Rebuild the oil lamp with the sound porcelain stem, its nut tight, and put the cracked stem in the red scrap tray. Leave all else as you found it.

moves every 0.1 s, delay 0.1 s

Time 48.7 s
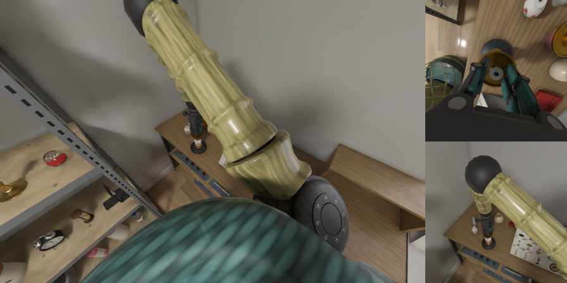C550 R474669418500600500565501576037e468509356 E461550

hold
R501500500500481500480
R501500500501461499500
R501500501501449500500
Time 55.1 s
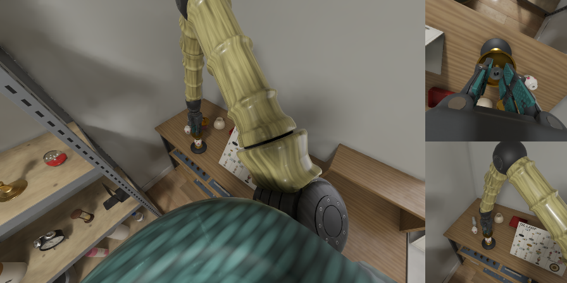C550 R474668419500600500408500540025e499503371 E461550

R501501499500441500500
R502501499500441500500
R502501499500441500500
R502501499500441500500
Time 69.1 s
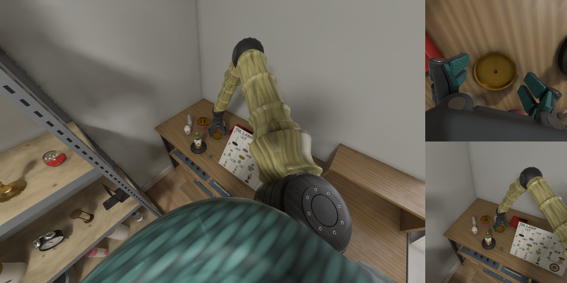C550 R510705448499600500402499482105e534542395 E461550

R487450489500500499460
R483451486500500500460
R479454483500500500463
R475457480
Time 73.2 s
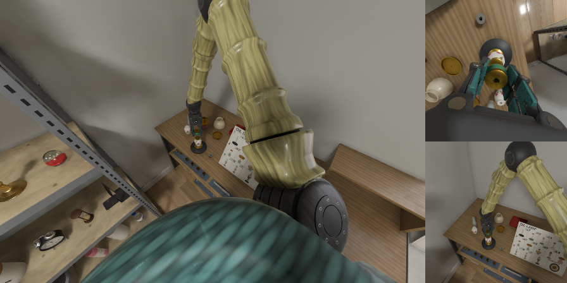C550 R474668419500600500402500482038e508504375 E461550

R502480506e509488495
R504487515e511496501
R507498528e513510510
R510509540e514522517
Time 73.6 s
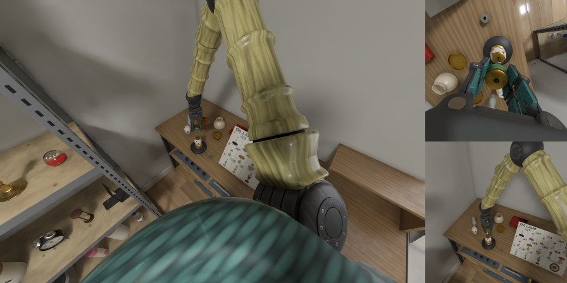C550 R476663426500600500402500482038e513502376 E461550

R511522542e512532522
R510531539e508538522
R508538532e503542521
R506542525e500543519
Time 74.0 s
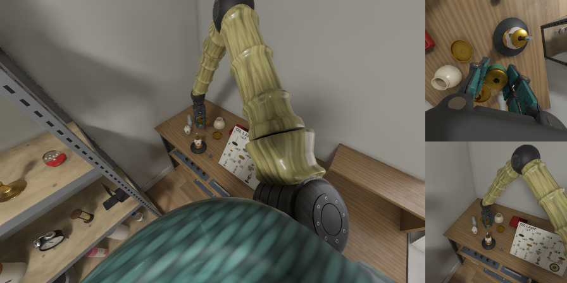C550 R480678443500600499402500482038e516519385 E461550

R505545519e498544517
R504548514e497544514
R502549509e494545512
R501546505e496540509
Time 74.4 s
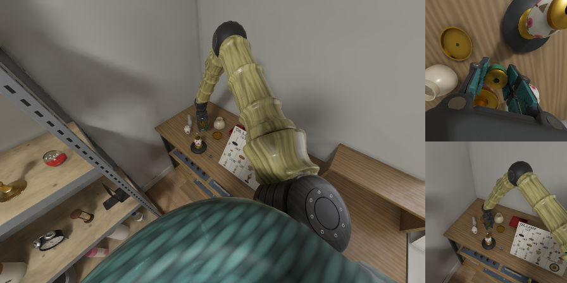C550 R481696449500600499402500482038e515538391 E461550

R500536501e497531506
R500526500e498523504
R499516499501500500500e497515502
R499510499
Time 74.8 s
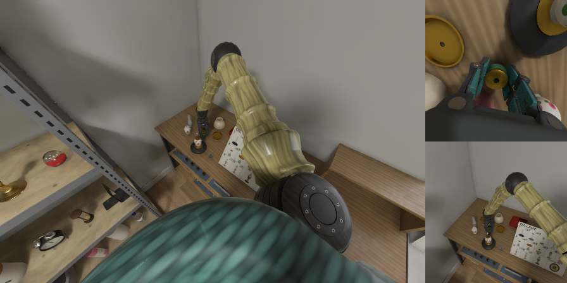C550 R482709450500600500402500482038e514550393 E461550

R499506499
R500503499
R500502499
hold
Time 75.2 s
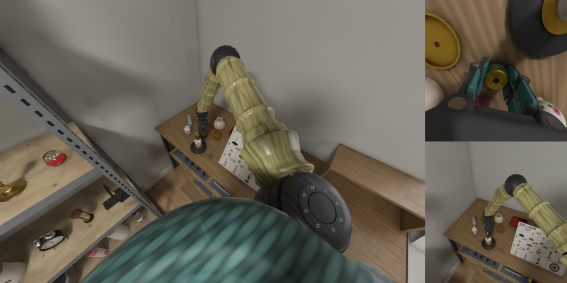C550 R481710450500600500402500482038e513551394 E461550

hold
R500500500
hold
hold
hold
R500499500
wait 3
R499499499500500500520
hold
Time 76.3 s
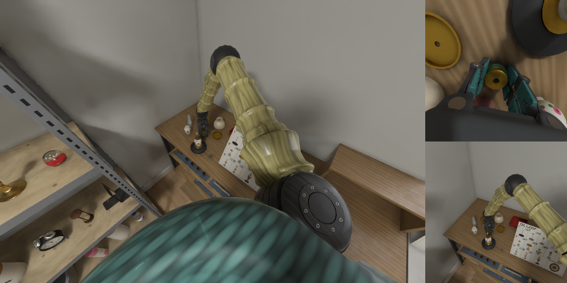C550 R481710450500600500402500482040e513551394 E461550

hold
hold
R500498499
R500490499
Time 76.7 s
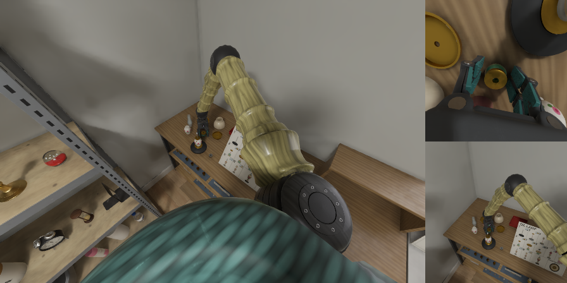C550 R481710450500600500402500482058e513550394 E461550

R500479498
R499464495
R497453493500500500496
R496449490
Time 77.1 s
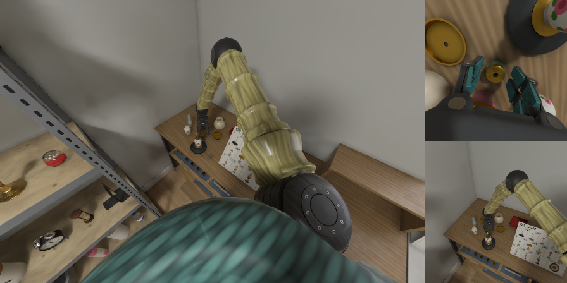C550 R481696448500600500402500482056e515537391 E461550

R496450486
R495451481
R493453476
R491457470
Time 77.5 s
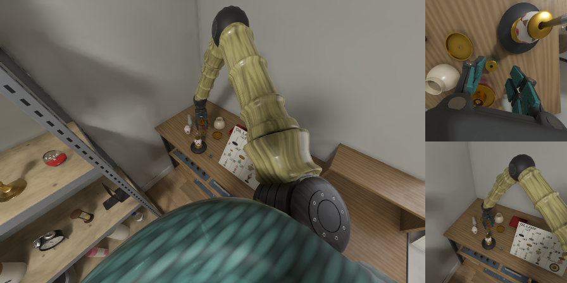C550 R479675440500600500402500482054e515517384 E461550

R490463465e497460479
R489471460
R489480459
R491493467
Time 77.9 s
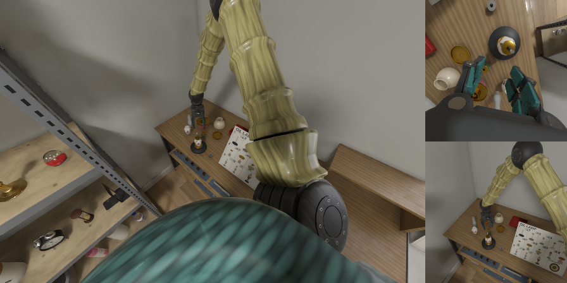C550 R476663427500600501402500482054e512501375 E461550

R494503478
R497510490
R499512497
R500508500
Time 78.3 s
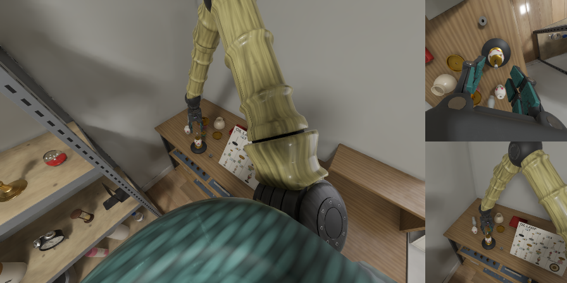C550 R474664418500600500402500482054e508501373 E461550

hold
hold
hold
R500508500
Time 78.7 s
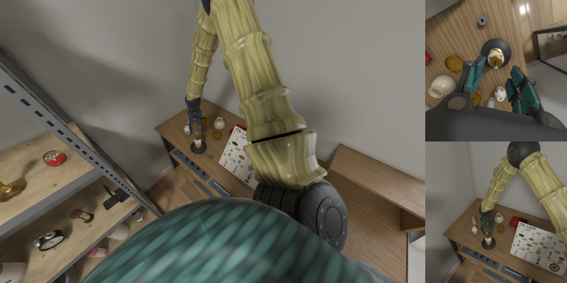C550 R474666419500600500402500482054e508502374 E461550

R500518501
R500527501
R500531500
R500527499
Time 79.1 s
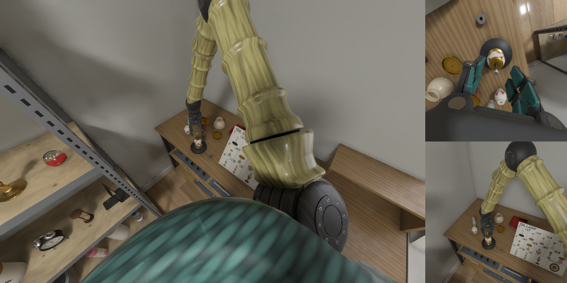C550 R474674419500600500402500482054e505510378 E461550

R500519499
R500512499
R500507500
R500505500
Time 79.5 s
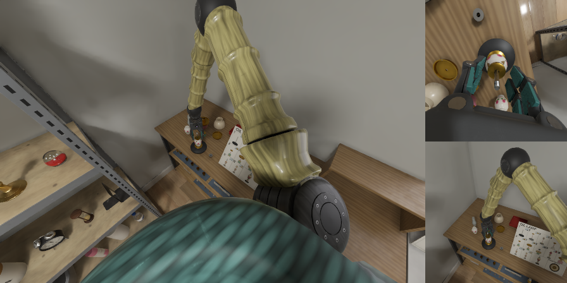C550 R474682419500600500402500482054e503515380 E461550

R499503499
R499501499
hold
R500499500500500500477
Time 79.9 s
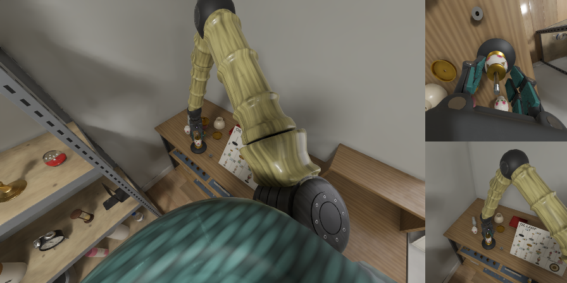C550 R474684419500600500402500482054e503516380 E461550

hold
hold
hold
hold
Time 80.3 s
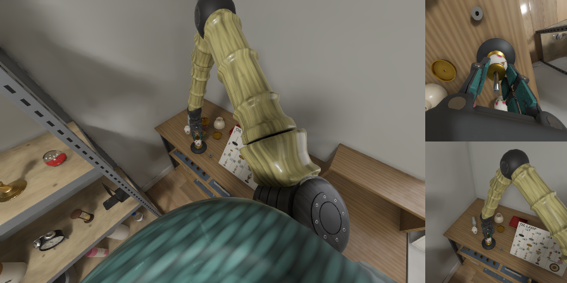C550 R474684419500600500402500482034e503516380 E461550

hold
R500490499500500500495
R500481499
R500474499
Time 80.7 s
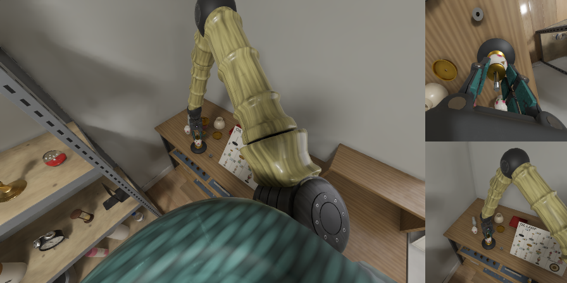C550 R474680418500600500402500482034e504513378 E461550

R500471499
R500470499500500500500
R501472500e512479491
R503476501
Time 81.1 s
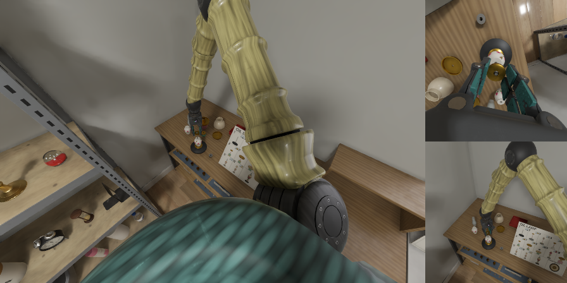C550 R474667419500600500402500482034e508503375 E461550

R509482501
R523492504
R537502507
R543515508
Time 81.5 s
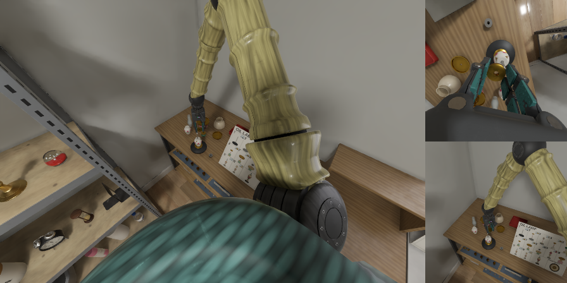C550 R484663421500600500402500482034e517500375 E461550

R544527508
R537537507
R530542506
R523546504
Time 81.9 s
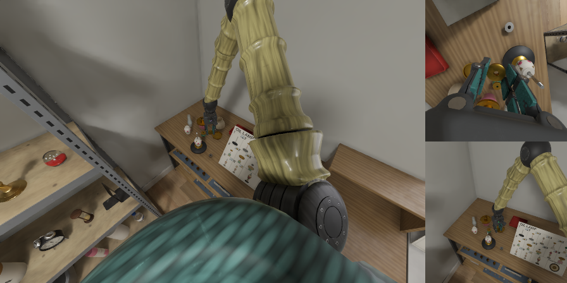C550 R500678424500600499402500482034e525510383 E461550

R518549503
R512550502
R507547501
R503538500
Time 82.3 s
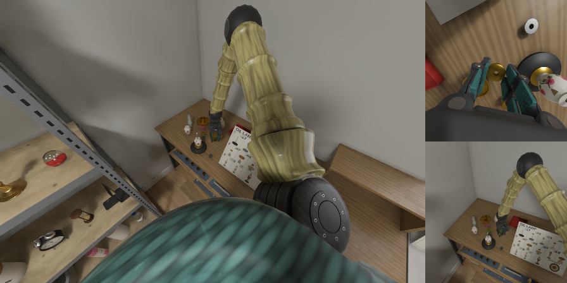C550 R506700425500600499402500482034e525529390 E461550

R501528499
R500518499501500500500
R500511499
R499506499
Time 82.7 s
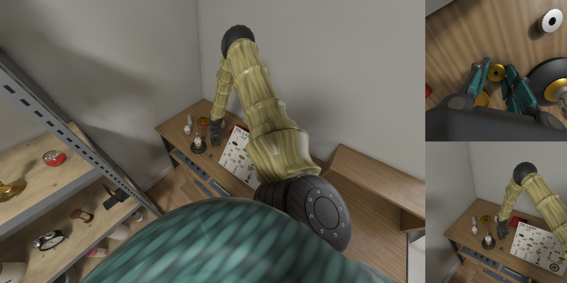C550 R506709425500600500402500482034e523537393 E461550

R499504499
hold
hold
R500500500
hold
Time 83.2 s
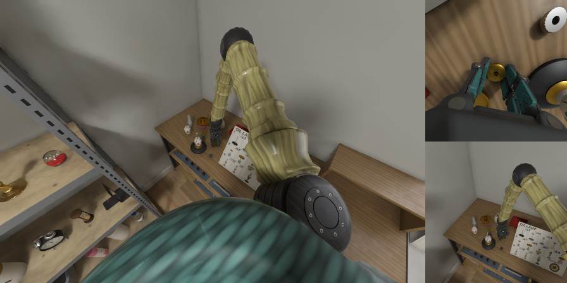C550 R506710425500600500402500482034e523538393 E461550

hold
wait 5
R500500500500500500520
hold
hold
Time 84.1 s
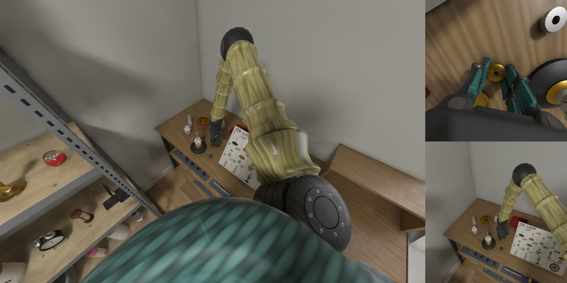C550 R506710425500600500402500482054e523538393 E461550

hold
R499496499
R499488499
R499477499
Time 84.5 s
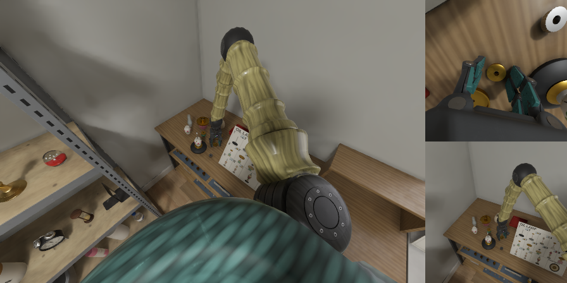C550 R506709425500600500402500482054e523536392 E461550

R499463499
R497451499500500500520
R493447498
R489447497
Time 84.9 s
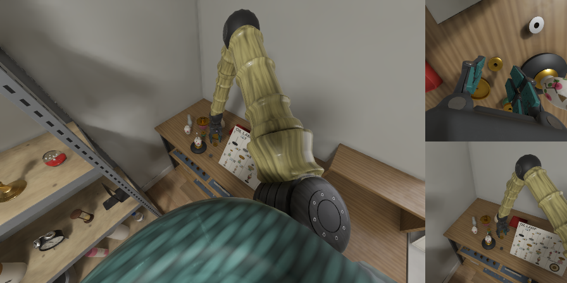C550 R505692425499600501402500482066e525519387 E461550

R483449496
R477451496
R470457494
R462464492
